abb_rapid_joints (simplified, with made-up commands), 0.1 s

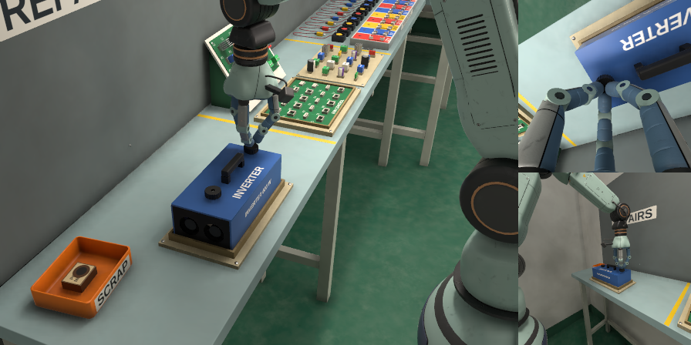R joints 16 7 107 4 55 -53, 406 -113 116, 0 0 -100, 82 57 0, 4, tips 0 -10 146, 8 5 147, -9 5 147. Torso joints 148. Base. Camera 48 700 613, 33 -77 -54, -92 -39 0
MoveAbsJ [15.8,7.4,107.0,3.9,54.9,-52.5], v10, fine, tool0;
g_MoveTo 4.1;
Set_thumb [0.0,-10.2,146.2];
Set_index [8.4,5.0,146.6];
Set_middle [-8.7,5.3,146.8];
Set_torso [147.7];
Set_base [0.0,0.0,0.0];

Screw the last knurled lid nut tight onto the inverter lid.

MoveAbsJ [15.7,7.4,107.0,3.6,54.8,-81.8], v20, fine, tool0;
g_MoveTo 4.0;
Set_thumb [0.0,-10.4,146.3];
Set_index [8.3,4.8,146.3];
Set_middle [-8.6,5.4,146.3];
